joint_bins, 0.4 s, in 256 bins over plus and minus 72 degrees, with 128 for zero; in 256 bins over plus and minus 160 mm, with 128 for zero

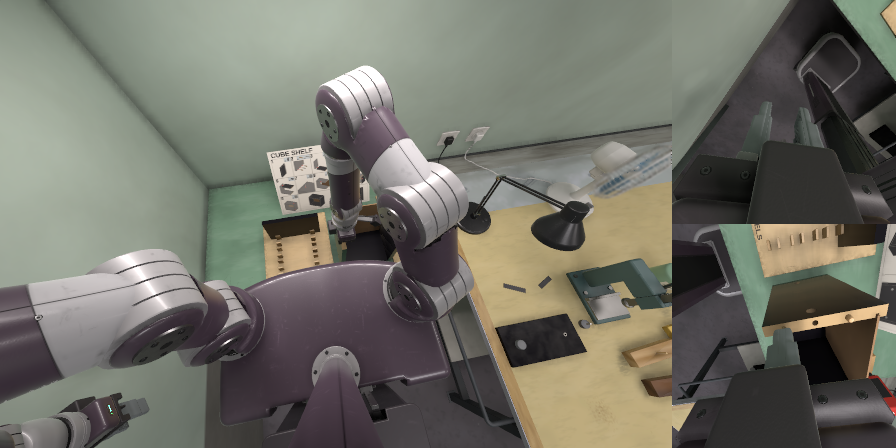R joints -25 33 28 126 0 -7 -65, 284 -85 1103, 1 0 -100, 100 -1 1, 0. L joints 120 -4 27 128 0 28 -90, -63 402 1265, -1 1 -100, 49 -87 -1, 30. Torso joints 996. Base. Camera -1 -9 1849, 41 -8 -91, -18 -98 0

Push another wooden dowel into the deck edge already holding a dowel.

128 134 130 123 128 124 128 1 128 128 128 128 128 128 128 80 128 128 128 128
